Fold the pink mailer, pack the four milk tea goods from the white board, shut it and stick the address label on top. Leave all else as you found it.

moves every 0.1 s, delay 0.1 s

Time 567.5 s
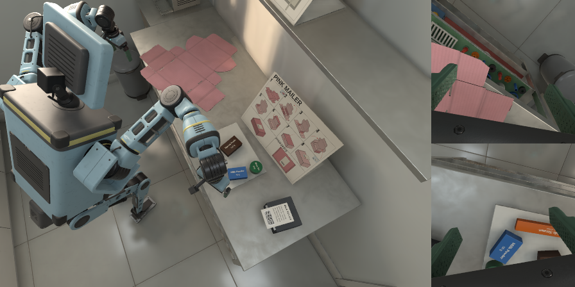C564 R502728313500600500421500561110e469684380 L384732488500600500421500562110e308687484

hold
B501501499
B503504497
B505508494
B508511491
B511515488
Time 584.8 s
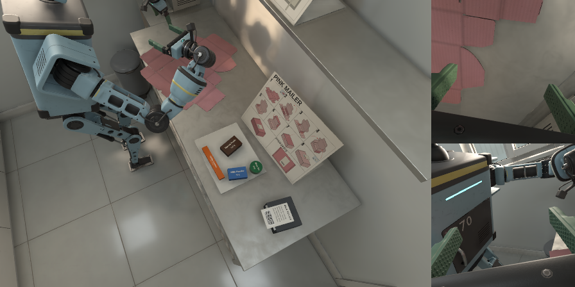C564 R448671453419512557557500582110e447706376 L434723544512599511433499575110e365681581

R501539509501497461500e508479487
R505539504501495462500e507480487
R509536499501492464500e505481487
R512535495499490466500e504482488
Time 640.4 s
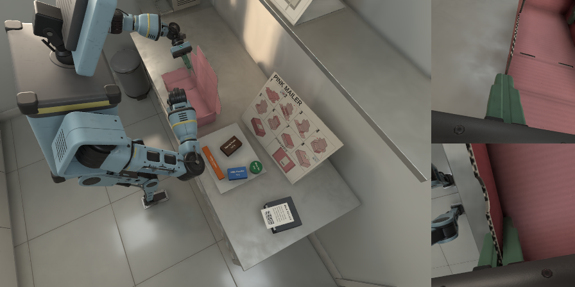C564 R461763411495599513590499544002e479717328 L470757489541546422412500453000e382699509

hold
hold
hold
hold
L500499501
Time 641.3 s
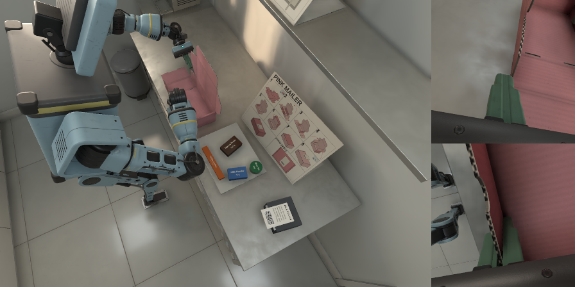C564 R461763411495599513590499544002e479717328 L470757490542547422412500453000e382697510

hold
L509500483
L516500468
L510500467503496502500
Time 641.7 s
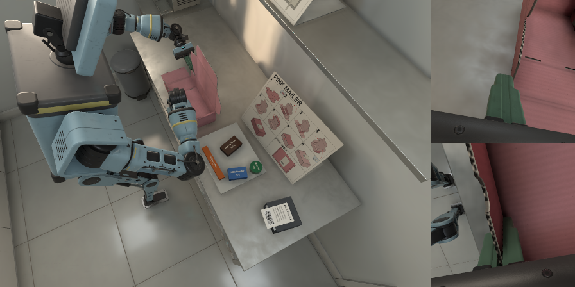C564 R461763411495599513590499544002e479717328 L474757482542547422412500453000e384698509

L497500477506491504500
L488498483508487505500
L485498486508485506500
L486499484508486507500
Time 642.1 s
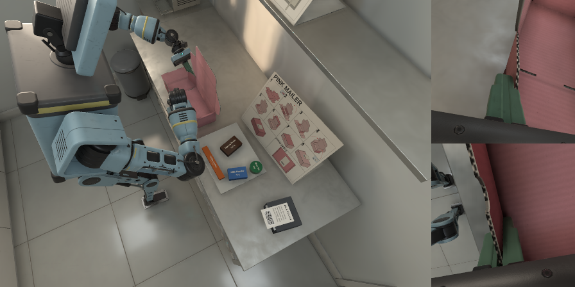C564 R461763411495599513590499544002e479717328 L470757474550558436422500438000e374692514

L489499485508486508500
L493499487506489507500
L496499490504491505500e511475504
L497500491504492505500
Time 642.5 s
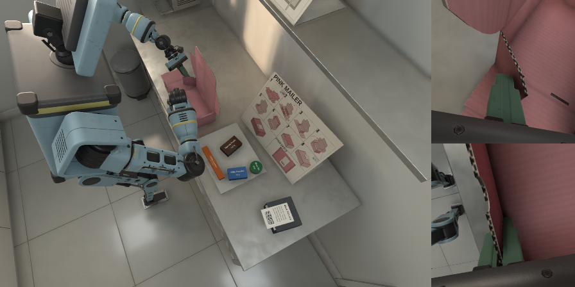C564 R461763411495599513590499544002e479717328 L467757468554569452434500425000e374680517

L497499490504493506500
R500501500 L497500489503493506500e510490500
L498500490503492506500e504503499
L499500490504492507500e503509498
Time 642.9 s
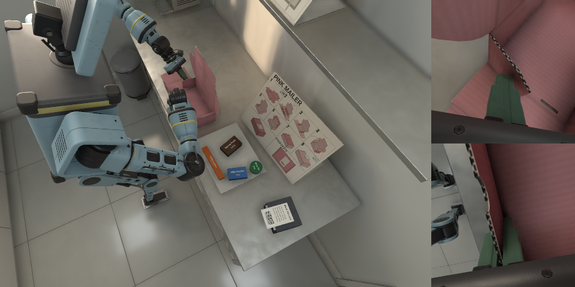C564 R461763411495599513590499545002e479717328 L466757464553576462442499418000e379675517

L502500487504489506500e507512496
L504500484503485505500
L507500481502483503500
L510500481500482500500
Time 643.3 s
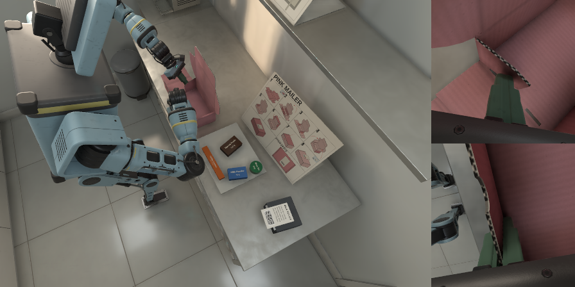C564 R461763411495599513590499544002e479717328 L467756458553582477460500408000e383682515

L514500483499481498500
L518500485499481498500
L520500489499482499500e523518485
L521501493499482499500e524514484
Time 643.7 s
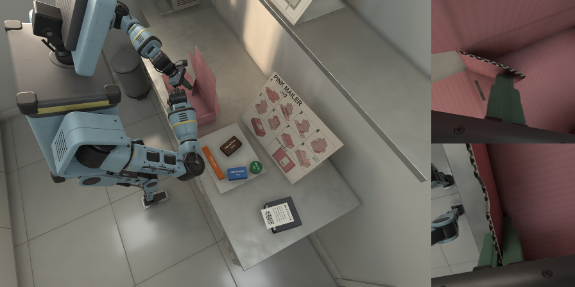C564 R461763411495599513590499544002e479717328 L474756451559580492487500401000e391692509

L520501497500487499500
L515501500500494500500
L497500502500504500500
L479500504501513500500
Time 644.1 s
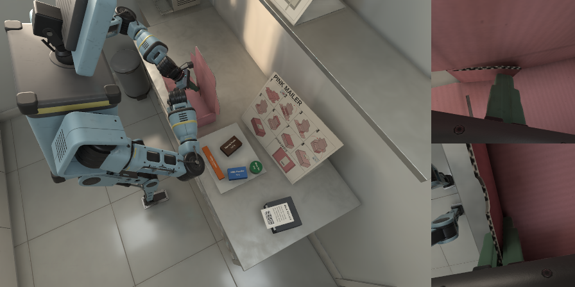C564 R461763411495599513590499544002e479717328 L479757451560580497496500400000e395694506

L474500508501517501500
L478500510500518501500
L480500519499518500500
L478500528499519499500e470471517
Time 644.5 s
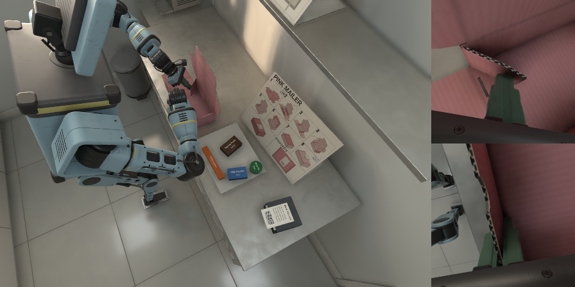C564 R461763411495599513590499544002e479717328 L469756456557581482470500405000e383686513

L472499527498518498500
L466499521498517498500
L465500515498516498500
L470499512498514498500
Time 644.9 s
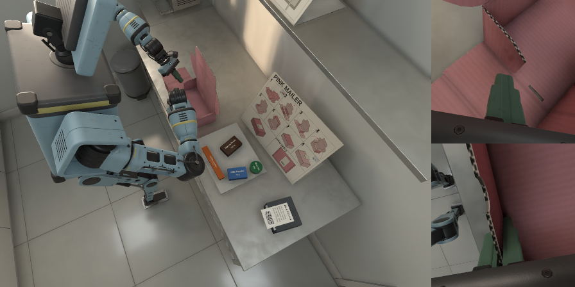C564 R461763411495599513590499544002e479717328 L457756465553578468449499414000e372677518

L473500511499512499500
L474501509499512499500
L474501507499512498500
L473500505499512498500e471507498
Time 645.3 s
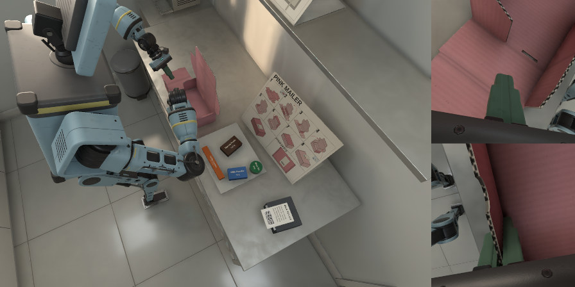C564 R461763411495599513590499544002e479717328 L443756470548576455433499426000e359670520

L468501497498515498500e469509497
L465502489498517498500
L478502479498518497500
L494502473498518497500
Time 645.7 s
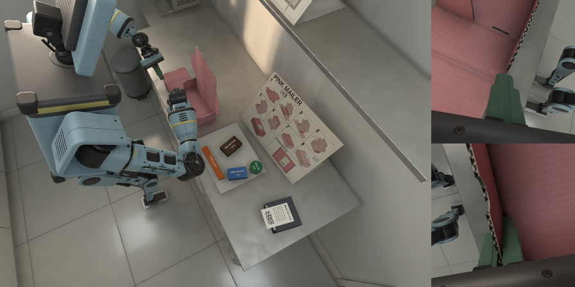C564 R461763411495599513590499544002e479717328 L431756465538573443417500444000e350673519

L513501478498514498500
L528500488499509499500
L536500495
L539500497
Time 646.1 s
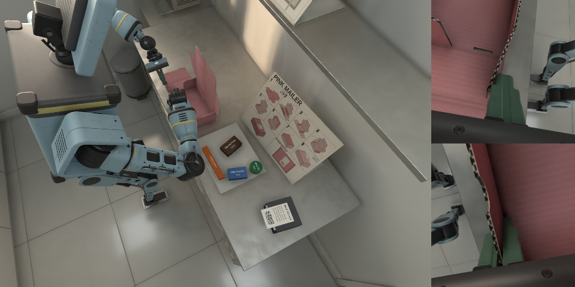C564 R461763411495599513590499544002e479717328 L440757459530571436410500457000e363677519

L536499488
L532499478500500500500e537502495
L522499470e534500494
L512500465e528498494
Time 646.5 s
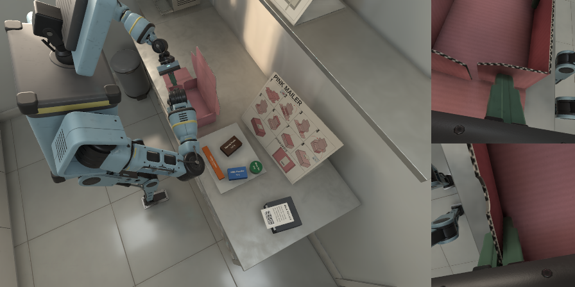C564 R461763411495599513590499544002e479717328 L454757451530571436409500457000e378679517

L501500466e521497495
L493500470e515495497
L490501478e510493499
L491500487
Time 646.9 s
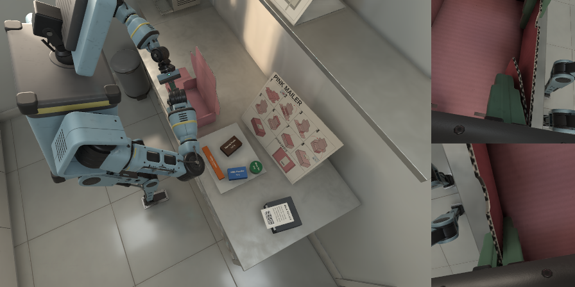C564 R461763411495599513590499544003e479717328 L452757438530571437410500457000e386677515

L499500501
L508500515
L511500527
L506500531
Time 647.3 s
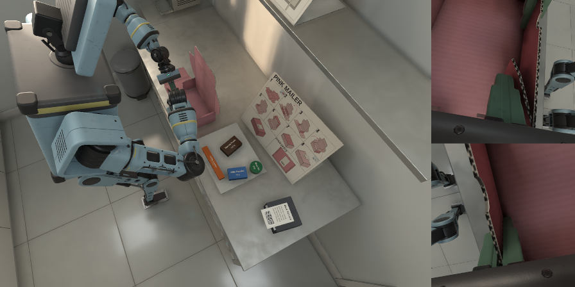C564 R461763411495599513590499545002e479717328 L454757443530571436410500457000e383678516

L498500532
L492500530
L493500519
hold
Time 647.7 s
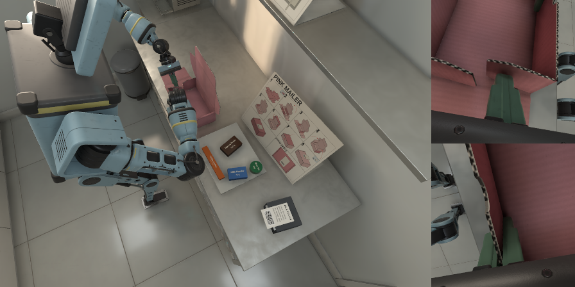C564 R461763411495599513590499544002e479717328 L452757455530571436410500457000e375679517

hold
hold
hold
L494501521496500498540
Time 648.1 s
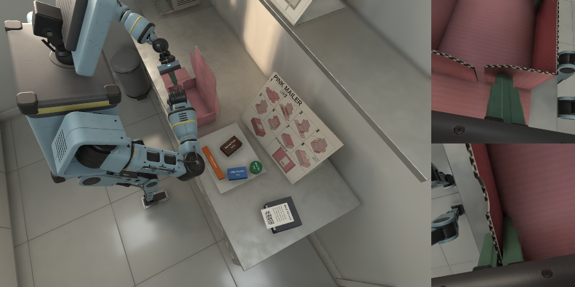C564 R461763411495599513590499544002e479717328 L452757455530571436410500457000e375679517

L488502541492500496540
L485503550491500496540
L486502549491500496540e479505500
L487501548491500496527
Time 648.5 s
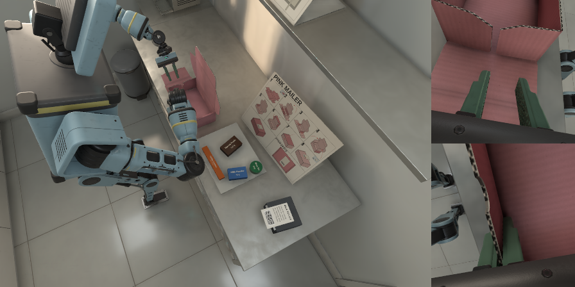C564 R461763411495599513590499544002e479717328 L447757474534561428410500457048e363683518

L487501547491500495500
L486502548491500495500
R500500500501500501500 L487502545492500496500
R500497500504500503500 L492501527495500498500
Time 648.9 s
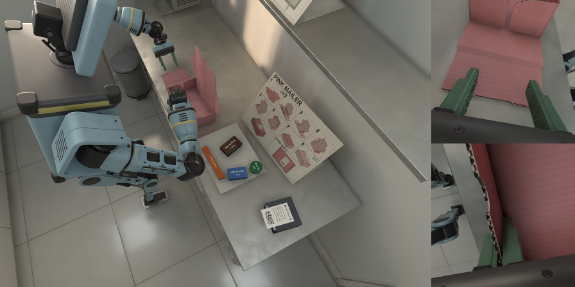C564 R461763411495599513590499544002e479717328 L441758495538548421410500457060e361687517

R500494499508500505500
R501493498511500506500
R501493498511500505500
R501496499506500503500
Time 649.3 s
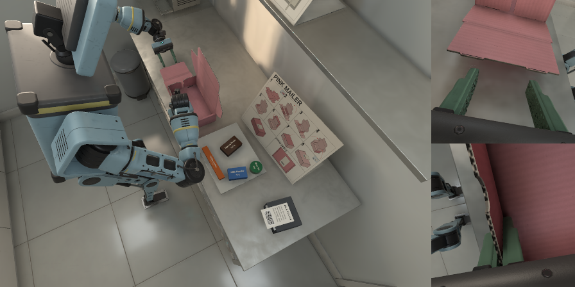C564 R461760410488596526590499544002e479717319 L440758497538547420410500457060e362688516

hold
L500500501
hold
hold
hold
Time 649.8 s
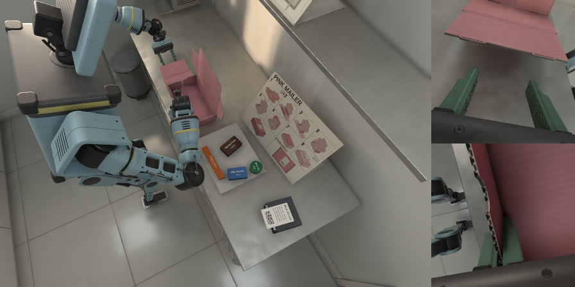C564 R462760410487595528590499544002e479717318 L440758497538547420410500457060e362687516

L507502487499500499500
L513502474498500499500
R499500500501500501500 L515502468497500499500e508504498
R499500500500500501500 L514501471497500498500e508504498
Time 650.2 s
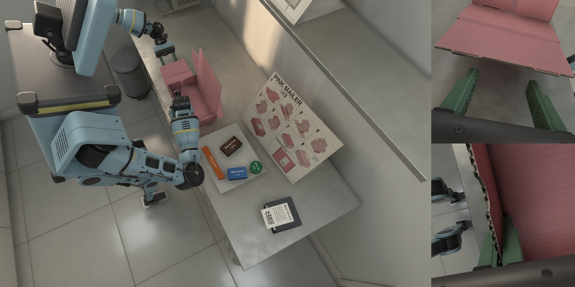C564 R461760410487595528590499544002e479717318 L445759488538544419410500457060e364689516

R499504501496500499500 L511497477496500498500e505504499
R499507502492500496500 L508493482496500498500
R499508502490500496500 L508490485496500498500
R499507501491500496500 L508488484495500498500
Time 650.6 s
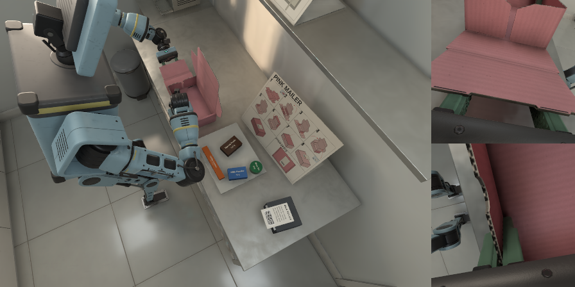C564 R461762411492598518590499544002e479717325 L449756479540538417410500457060e365690515

R499505500494500498500 L510484478495500498500
L512480473494500497500
L514479471494500497500
L514480470495500498500
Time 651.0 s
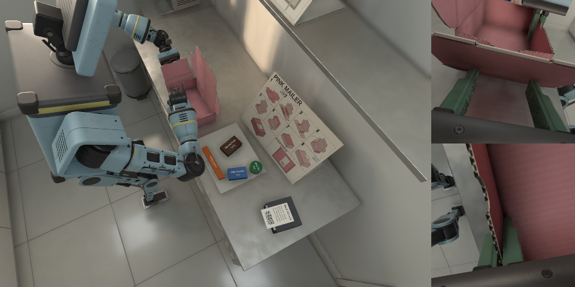C564 R461763411494599514590499544002e479717327 L454748468541530414410500457060e366691515

L514480470496500498500
L514482472496500498500e509500499
L512488476496500498500e510501498
L510494480497500498500
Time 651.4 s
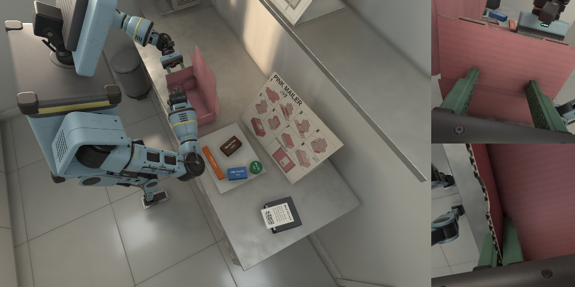C564 R461763411494599513590499544002e479717328 L459741458541524412410500457060e369691515

L507503484498500499500
L505509488
L504514490
R499500503500499501500 L502518494
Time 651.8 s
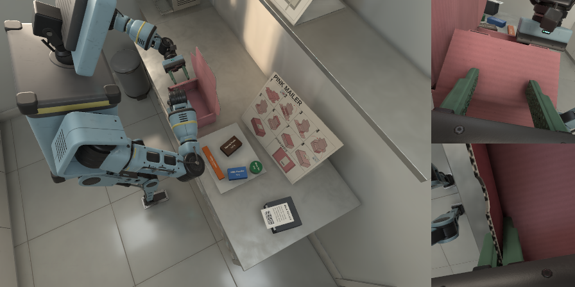C564 R461763410495599513590499543002e479717327 L462743451541521411409500458060e373695513

L501519498501499501500
L500518501
L499514502
hold
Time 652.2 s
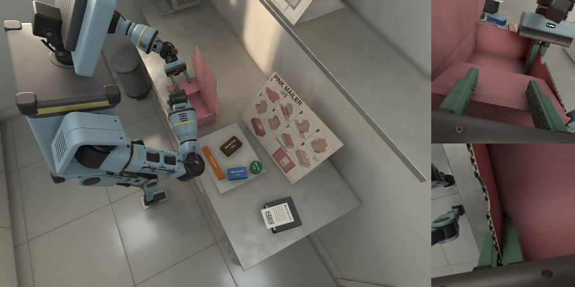C564 R461763411494599513590499544002e479717328 L463746450541520411409500458061e374697511

hold
R500501501500499501513
hold
R501500501500500500500
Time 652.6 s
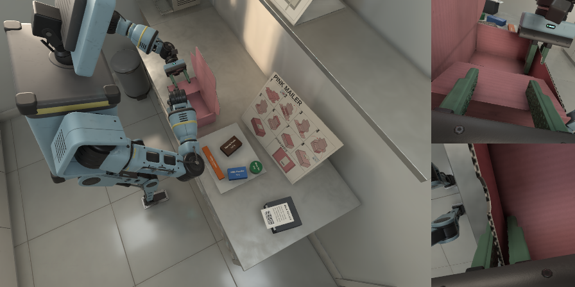C564 R461763411494599513590500544015e479717328 L463746450542520411409500458061e374698511

hold
R501488501
R501467501
R502453504500500501500
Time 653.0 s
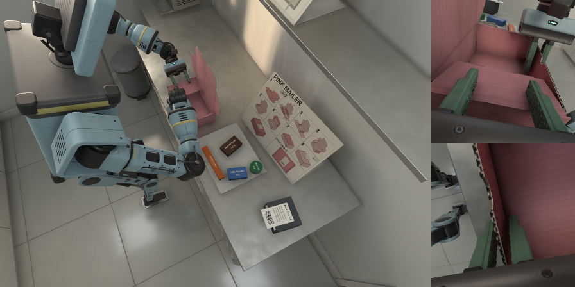C564 R461756411494599513590499544015e481715329 L463746450542520411409500458061e374698511

R504451509501500501500
R508462522505501503500
R513481539510501505500
R516495550514501506500
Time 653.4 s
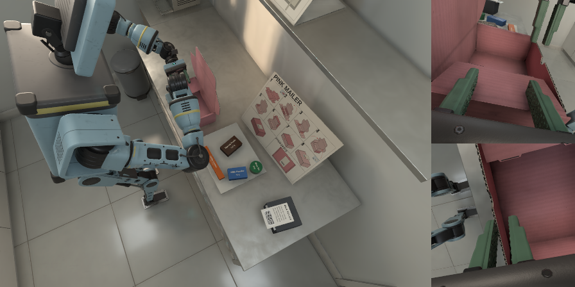C564 R464741420490597521590500543015e484709335 L463746450542520411409500458061e374698511

R516499553515502507500
R512505548514502506500
R506515539512501505500
R502523527508501503500
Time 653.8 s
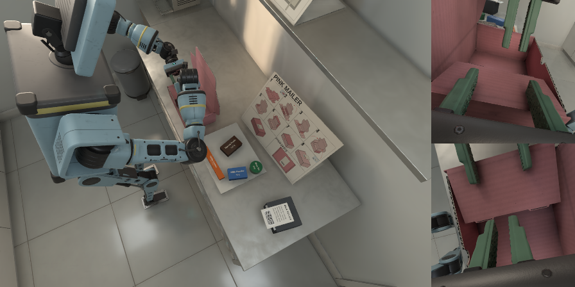C564 R468743440481590540591500542015e480712343 L463746450542520411409500458061e374698511

R500527513
R499528507
R496527509501500500500
R495526512
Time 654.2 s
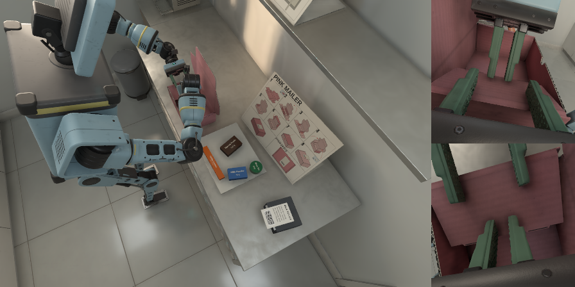C564 R467752444481588543591500541015e477715344 L463746450542520411409500458061e374698511

R495523512
R496521510
R497519507
R498518505
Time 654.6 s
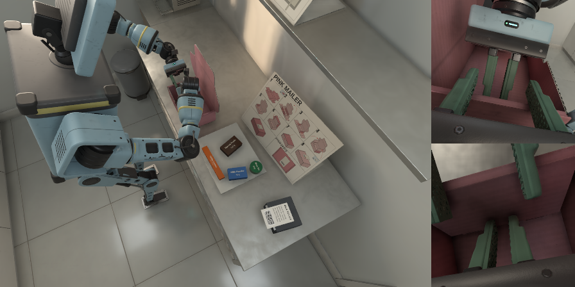C564 R465762449481588543591500542015e473718348 L463747450542520411409500458061e374698511

R499517504
R499513503
R498512502
hold
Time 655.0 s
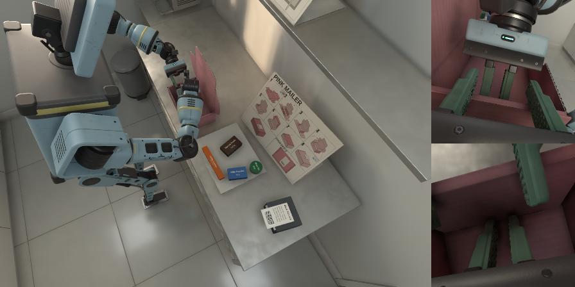C564 R465764450481588544591499542015e472719348 L463747449542521411410500457061e375698511

hold
L496503507502500501500
L494494511503500501500
L490492523504502501500
L488497531505503502500
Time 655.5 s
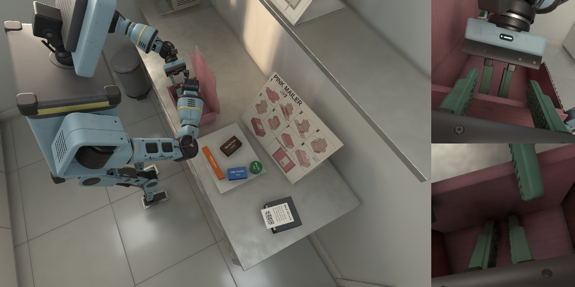C564 R466764450481588544591499542015e472719348 L461745452541523412409500458060e372694513

L490517526507501503500e498491504
L495534516509499504500
L500541505512499506500
L503539496513499506500
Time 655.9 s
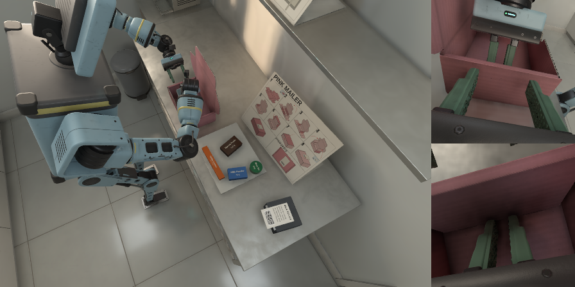C564 R465764450481588544591499542015e472719348 L457754462538536415409500459060e373693514

L505526490509499504500
R497510501 L506512488504500502500
R497504501 L505504492
R497498503e496501504 L503501494
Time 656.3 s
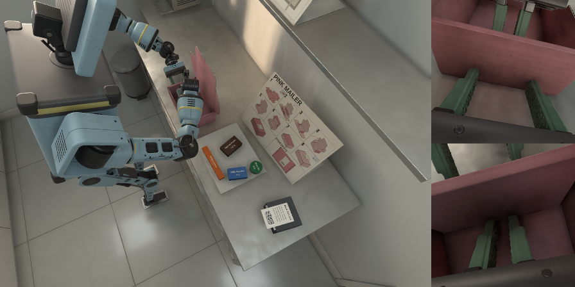C564 R465764450481588544591499542015e472719349 L459763458537547420409500458060e376694513

R496497507 L502500493
R493498511 L502499492
R491500514
R491501517 L503500491
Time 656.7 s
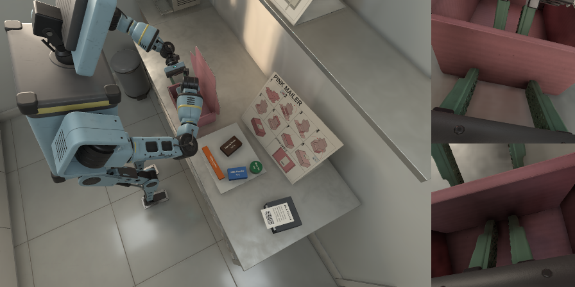C564 R465763452481589542591499541015e471718352 L460763458537548420409500458060e377693512

R492505512501500501500 L502500491
R495508507
R496508504
R496512504 L501499494
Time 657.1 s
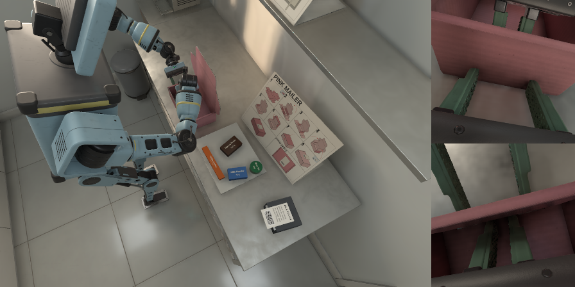C564 R464764454481589542591499542015e470718354 L460763458537548420409500458060e377693512

L499497500
R495513503 L496492507497500499500
L496478508495500498500
L498465505493500497500
